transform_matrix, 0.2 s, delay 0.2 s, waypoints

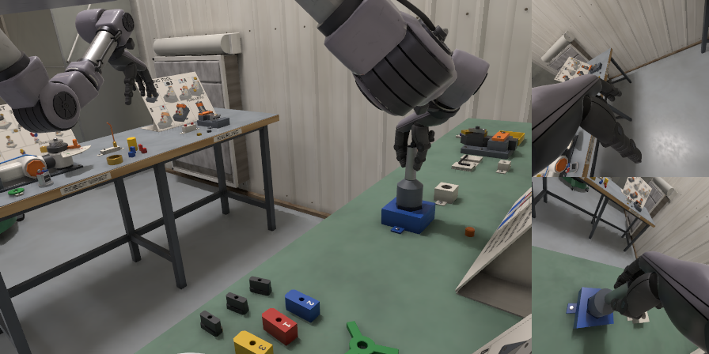R 469 -490 146, -1 -1 -100, 79 61 -1, 16, tips 14 31 124, 22 63 125, 5 62 125, -11 40 61, -27 38 56. L 574 245 294, 0 0 -100, -100 0 0, 96, tips 15 12 123, 26 -105 124, 5 -106 125, -16 -106 122, -40 -102 103. Base. Camera -405 -444 455, 88 30 -36, 29 -95 -8
right matrix: -0.613 0.790 -0.008 0.469 0.790 0.613 -0.008 -0.490 -0.002 -0.011 -1.000 0.146; gripper: 0.016; thumb: 0.014 0.031 0.124; index: 0.022 0.063 0.125; middle: 0.005 0.062 0.125; ring: -0.011 0.040 0.061; little: -0.027 0.038 0.056
left matrix: 0.000 -1.000 0.000 0.574 -1.000 0.000 -0.001 0.245 0.001 0.000 -1.000 0.294; gripper: 0.096; thumb: 0.015 0.012 0.123; index: 0.026 -0.105 0.124; middle: 0.005 -0.106 0.125; ring: -0.016 -0.106 0.122; little: -0.040 -0.102 0.103
base: 0.000 0.000 0.000

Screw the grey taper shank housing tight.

right matrix: -0.188 0.982 -0.002 0.469 0.982 0.188 -0.006 -0.490 -0.005 -0.003 -1.000 0.145; gripper: 0.002; thumb: 0.020 0.063 0.110; index: 0.020 0.044 0.118; middle: 0.005 0.047 0.118; ring: -0.011 0.040 0.058; little: -0.027 0.038 0.054
left matrix: 0.000 -1.000 0.001 0.574 -1.000 0.000 0.000 0.244 0.000 -0.001 -1.000 0.294
